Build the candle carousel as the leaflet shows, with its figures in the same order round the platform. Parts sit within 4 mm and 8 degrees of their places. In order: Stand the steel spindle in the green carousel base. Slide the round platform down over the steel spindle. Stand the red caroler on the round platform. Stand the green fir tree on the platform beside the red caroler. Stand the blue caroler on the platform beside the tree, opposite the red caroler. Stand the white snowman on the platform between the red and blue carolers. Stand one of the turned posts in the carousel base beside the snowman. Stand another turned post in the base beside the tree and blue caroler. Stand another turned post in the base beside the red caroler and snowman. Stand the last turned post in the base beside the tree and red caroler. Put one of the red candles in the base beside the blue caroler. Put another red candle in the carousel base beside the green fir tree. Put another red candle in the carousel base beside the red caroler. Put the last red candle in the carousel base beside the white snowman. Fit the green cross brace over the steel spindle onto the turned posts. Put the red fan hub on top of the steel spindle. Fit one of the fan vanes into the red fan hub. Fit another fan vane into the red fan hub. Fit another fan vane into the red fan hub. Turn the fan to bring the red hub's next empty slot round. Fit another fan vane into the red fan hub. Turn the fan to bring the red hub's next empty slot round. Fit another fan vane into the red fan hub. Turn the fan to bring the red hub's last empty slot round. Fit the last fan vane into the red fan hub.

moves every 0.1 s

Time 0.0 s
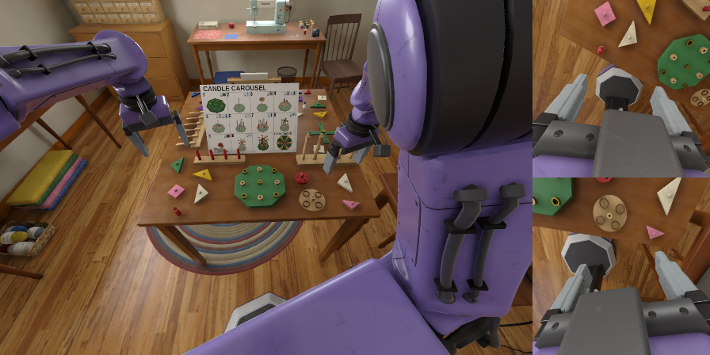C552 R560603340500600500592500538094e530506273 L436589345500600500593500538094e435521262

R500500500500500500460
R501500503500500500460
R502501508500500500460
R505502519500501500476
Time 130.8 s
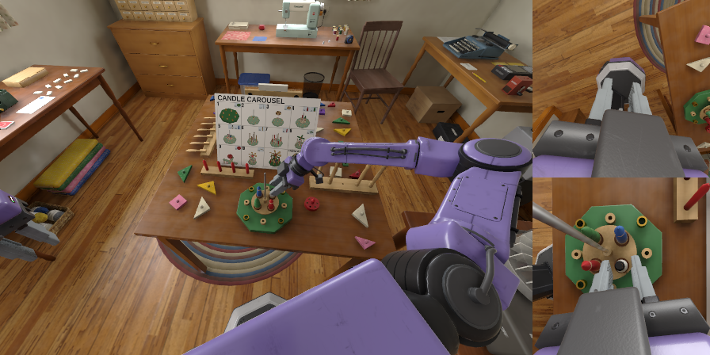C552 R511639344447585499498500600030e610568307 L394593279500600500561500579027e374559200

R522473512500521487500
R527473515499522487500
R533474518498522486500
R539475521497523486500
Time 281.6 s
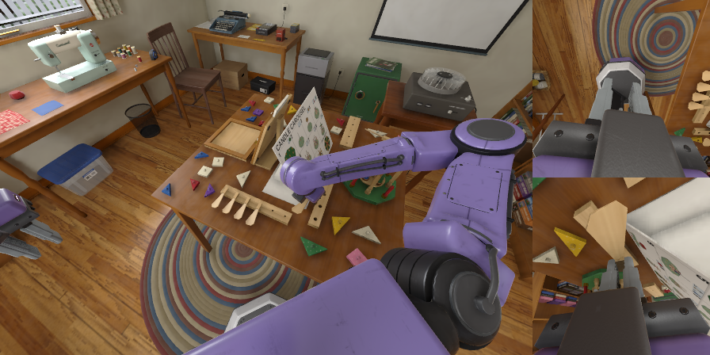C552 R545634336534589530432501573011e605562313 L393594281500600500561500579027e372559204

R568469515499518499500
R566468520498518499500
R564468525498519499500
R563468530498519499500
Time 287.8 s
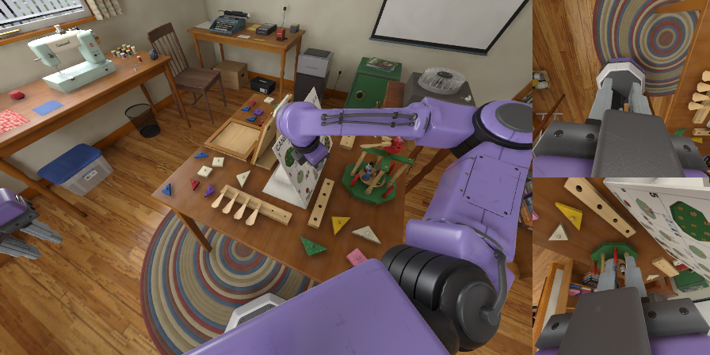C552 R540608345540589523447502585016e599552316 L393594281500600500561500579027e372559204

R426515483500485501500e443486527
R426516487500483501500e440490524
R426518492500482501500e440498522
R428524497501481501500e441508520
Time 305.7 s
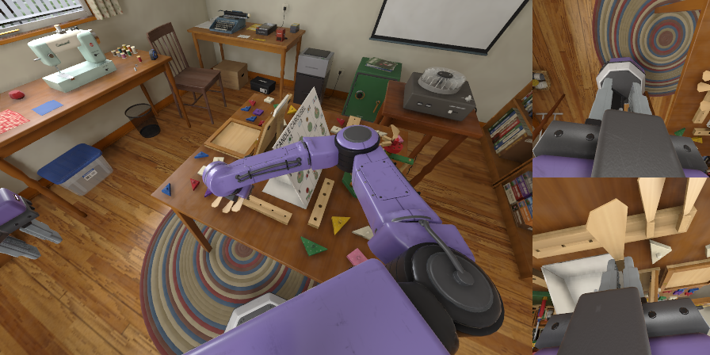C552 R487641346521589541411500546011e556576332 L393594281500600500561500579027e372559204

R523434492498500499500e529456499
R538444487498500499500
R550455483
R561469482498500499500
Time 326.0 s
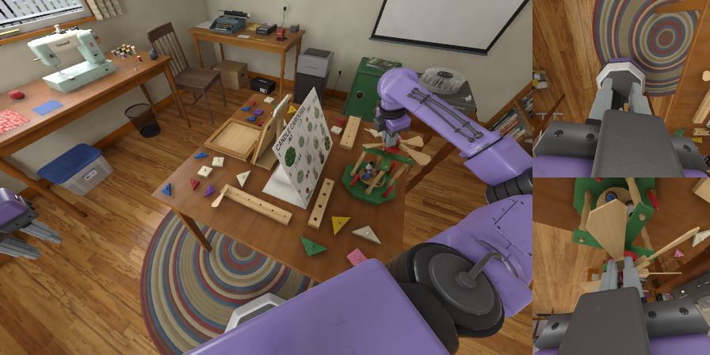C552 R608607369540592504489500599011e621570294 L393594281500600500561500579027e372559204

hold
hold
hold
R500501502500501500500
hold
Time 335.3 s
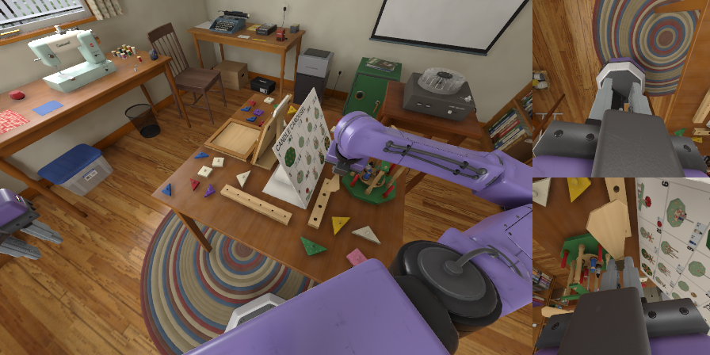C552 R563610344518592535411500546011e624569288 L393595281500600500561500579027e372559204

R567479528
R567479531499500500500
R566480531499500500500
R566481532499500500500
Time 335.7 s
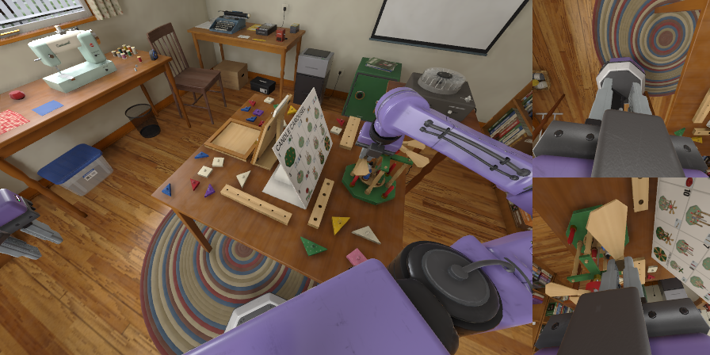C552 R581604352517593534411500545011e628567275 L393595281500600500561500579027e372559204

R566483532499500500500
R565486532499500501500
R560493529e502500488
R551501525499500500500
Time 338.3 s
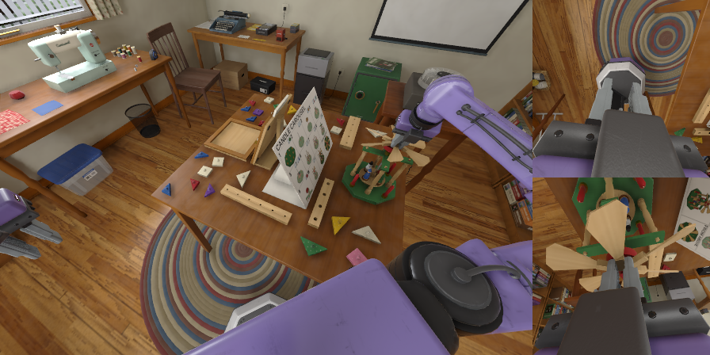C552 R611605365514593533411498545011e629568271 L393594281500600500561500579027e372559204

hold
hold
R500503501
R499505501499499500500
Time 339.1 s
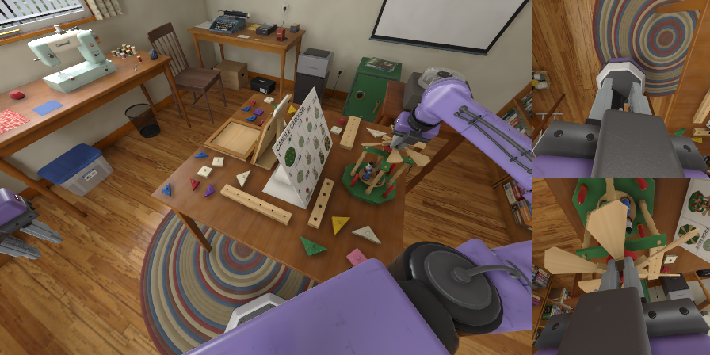C552 R611607365514594532410499544011e629568271 L393594281500600500561500579027e372559204

hold
hold
R500502501500500500510
R500502501500500500505
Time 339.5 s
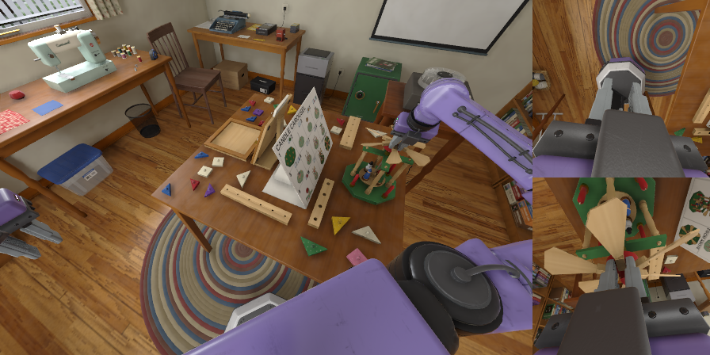C552 R611607365515594532410499544021e629568271 L393594281500600500561500579027e372559204

hold
R499497501
R499491501
R493483499498500501500
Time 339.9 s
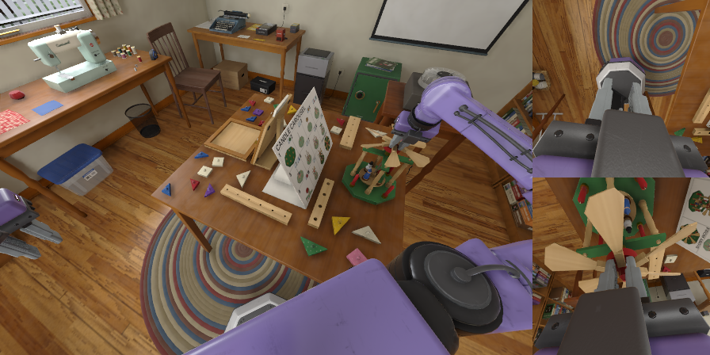C552 R611606365515594532410499544016e629568271 L393594281500600500561500579027e372559204

R484477496495500502500
R468477491493500503500
R452479486493500503510
R440485482493500502500
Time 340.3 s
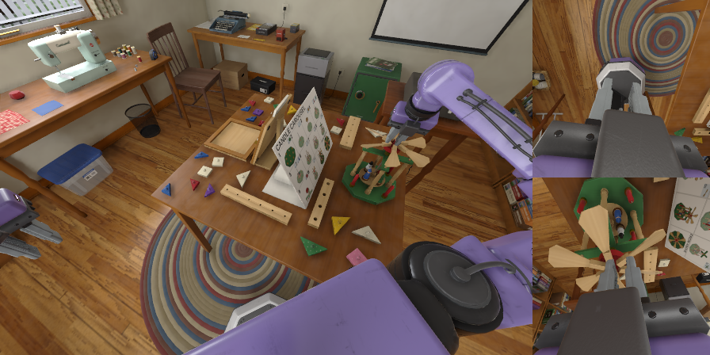C552 R601598362511596526410499544016e628567275 L393594281500600500561500579027e372559204

R434489480494500502500
R431494479494500502500
R431496479494500502500
R435498480494500502500
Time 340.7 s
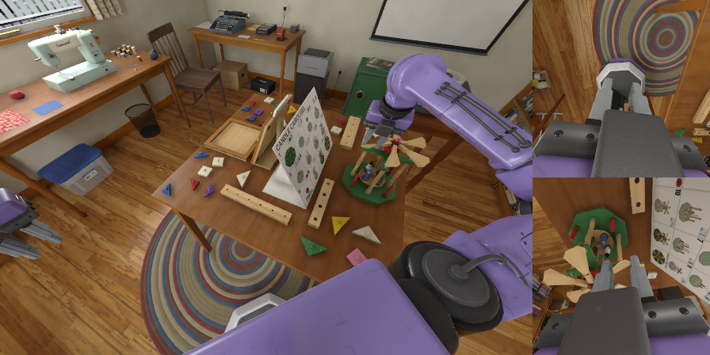C552 R583595356510597521410499544026e626567284 L393594281500600500561500579027e372559204

R443499482494500502500
R456500486
R468501491497500502500
R481501495498500501500
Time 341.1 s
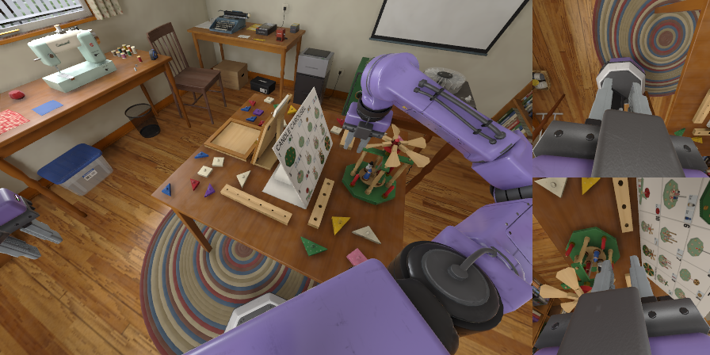C552 R568594351508598516410500544026e622569292 L393594281500600500561500579027e373559204

hold
hold
hold
hold
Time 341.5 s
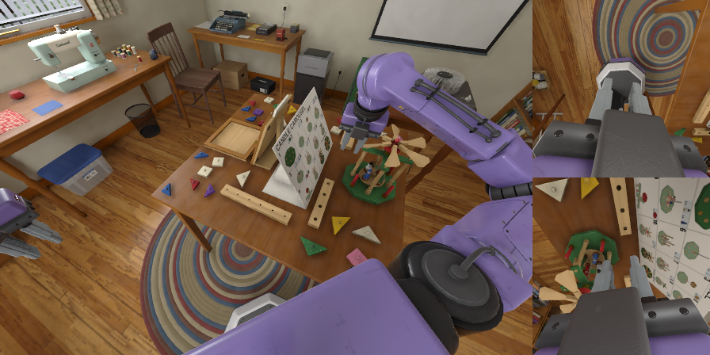C552 R565594350508598515410500544026e621569294 L393594281500600500561500579027e372559204

hold
hold
hold
hold
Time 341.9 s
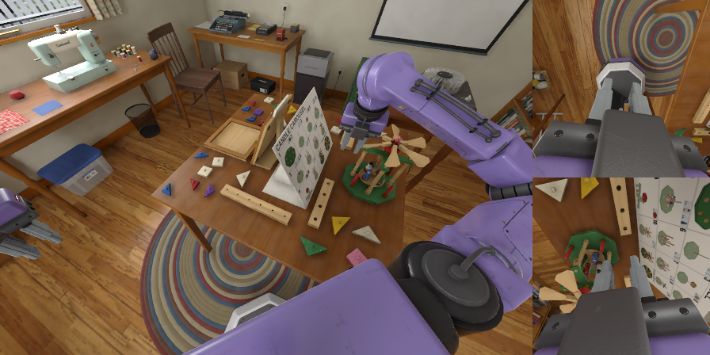C552 R565594350508599515410500544026e621569294 L393594281500600500561500579027e372559204

hold
hold
hold
hold
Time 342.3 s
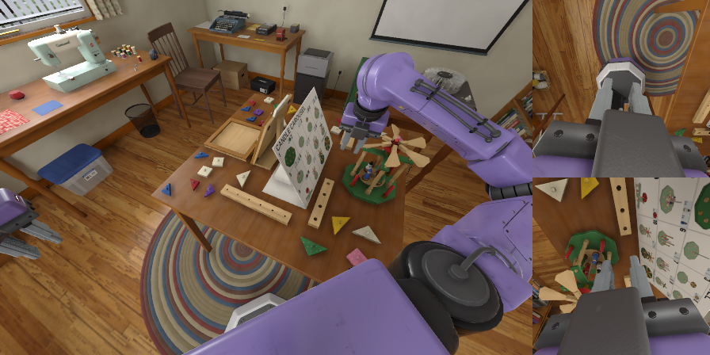C552 R565594350508599515410500544026e621569294 L393594281500600500561500579027e372559204

done
